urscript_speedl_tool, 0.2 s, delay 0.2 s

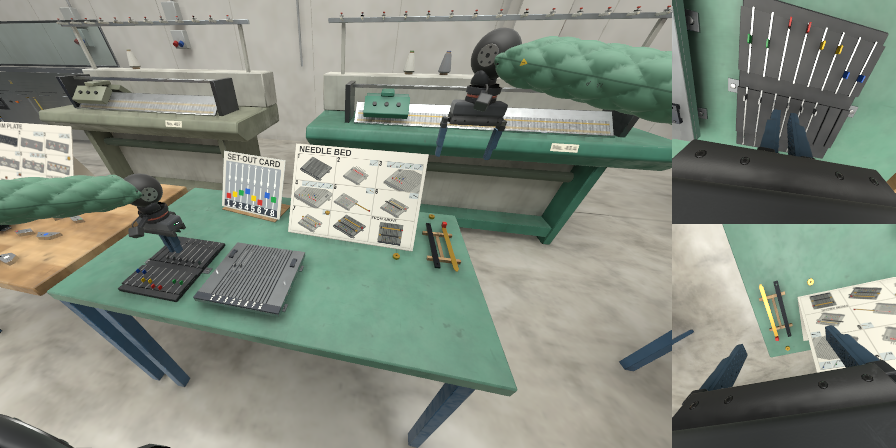R 333 219 602, 0 100 0, -98 0 20, 110. L -512 511 547, 1 100 0, -98 1 20, 12. Base. Head 12 37. Camera 590, 0 60 80, 100 0 0

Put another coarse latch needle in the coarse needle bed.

speedl(in_tool([0.000, 0.005, -0.001, 0.00, 0.00, 0.00]), a=5) # right
rq_move(0) # right
speedl(in_tool([0.001, 0.062, 0.074, 0.00, 0.00, -0.02]), a=5) # left
rq_move(228) # left
set_base([0.000, 0.000, 0.00])
set_head([0.00, 0.00])
